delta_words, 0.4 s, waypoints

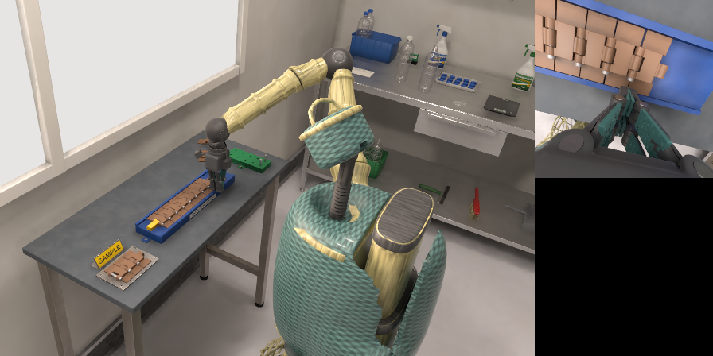R -95 1042 1500, 2 100 -2, 49 0 87, 0. Base. Camera 1100, 5 55 83, 100 -9 0

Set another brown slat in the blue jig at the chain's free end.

R left 12 up 28 away 40 cw 20 open 40 B500500500
